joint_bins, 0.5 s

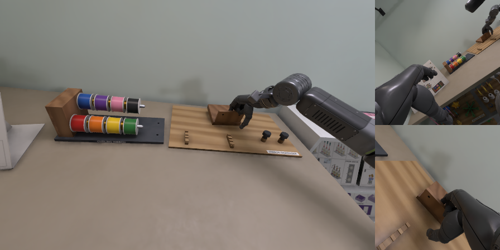R joints 122 75 -92 93 81 -59 19, 609 -446 862, 13 0 -99, 99 2 13, 38, tips 15 11 124, 14 85 125, 6 43 74, -10 40 66, -21 39 60. L joints 150 109 -38 129 136 -97 21, 197 332 1066, 45 -21 -87, -78 37 -50, 96, tips 15 12 123, 21 -106 124, 4 -106 125, -13 -107 122, -28 -104 102. Torso joints 99. Base. Head -24 20. Camera 234 -35 1176, 72 -39 -58, -39 -91 13

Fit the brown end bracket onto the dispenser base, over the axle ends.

125 130 127 130 127 131 128 92 128 128 128 128 125 128 128 128 128 128 128 128 128 128 128 127 126 129 128 127 128 130 255 128 128 128 128 128 128 128 128 128 128 128 128 128 128 128 128 128 128 128 128 128
